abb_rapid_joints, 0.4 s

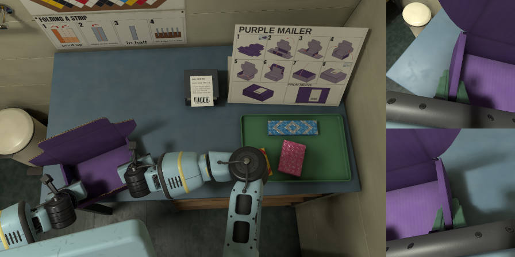R joints 109 35 -102 114 43 -72 85, 542 -120 844, 55 5 -83, 8 -100 0, 9. L joints 113 29 -107 113 46 -77 99, 530 105 843, 54 4 -84, 7 -100 -1, 9. Torso joints 405. Base. Camera 243 -239 1945, 29 -9 -95, -33 -94 -1
T_ROB_R: MoveAbsJ [108.8,35.1,-102.1,113.5,42.8,-71.7,85.4], vmax, fine, tool0;
T_ROB_R: g_MoveTo 8.9;
T_ROB_L: MoveAbsJ [112.8,28.8,-106.7,112.9,45.6,-77.3,98.7], vmax, fine, tool0;
T_ROB_L: g_MoveTo 8.8;
Set_torso [405.3];
Set_base [0.0,0.0,0.0];

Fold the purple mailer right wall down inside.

T_ROB_R: MoveAbsJ [109.5,35.4,-101.5,113.9,44.3,-71.7,84.0], vmax, fine, tool0;
T_ROB_R: g_MoveTo 0.0;
T_ROB_L: MoveAbsJ [113.4,29.0,-106.1,113.4,46.1,-77.9,98.3], vmax, fine, tool0;
T_ROB_L: g_MoveTo 0.0;
Set_base [0.0,-0.1,0.0];
